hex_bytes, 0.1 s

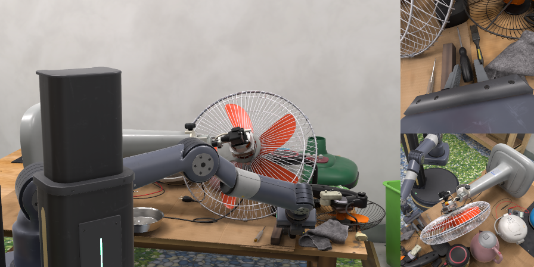R 287 667 1621, 6 71 71, 100 0 -8, 34. Camera 683, 0 22 98, 100 -1 0

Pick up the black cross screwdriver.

7FB8097FA7F07FF817B14
